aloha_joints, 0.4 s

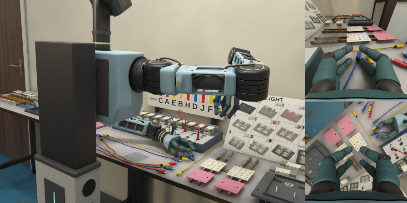R joints 99 84 -88 115 107 -104 -21, 360 -350 235, -17 12 -98, 58 82 0, 16, tips 19 -16 131, 19 16 131, -19 16 131, -19 -16 131. L joints 34 6 -69 66 121 -41 -6, 379 -206 26, -13 -97 -22, -99 14 0, 12, tips 19 14 131, 19 -15 131, -19 -17 131, -19 17 132. Torso joints 702. Base. Camera -658 -723 504, 80 56 -22, 58 -82 3
[0.592, 0.111, -1.212, 1.157, 2.115, -0.711, -0.106, 0.11, 0.019, 0.014, 0.131, 0.019, -0.015, 0.131, -0.019, -0.017, 0.131, -0.019, 0.017, 0.132, 1.721, 1.468, -1.532, 2.005, 1.861, -1.817, -0.372, 0.14, 0.019, -0.016, 0.131, 0.019, 0.016, 0.131, -0.019, 0.016, 0.131, -0.019, -0.016, 0.131, 0.702, 0.000, 0.000, 0.000]

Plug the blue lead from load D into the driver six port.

[0.595, 0.106, -1.221, 1.141, 2.122, -0.709, -0.113, 0.00, 0.019, 0.005, 0.131, 0.019, -0.006, 0.131, -0.019, -0.010, 0.131, -0.019, 0.009, 0.132, 1.720, 1.467, -1.533, 2.000, 1.860, -1.816, -0.376, 0.14, 0.019, -0.016, 0.131, 0.019, 0.016, 0.132, -0.019, 0.016, 0.131, -0.019, -0.016, 0.131, 0.701, 0.000, 0.000, 0.000]
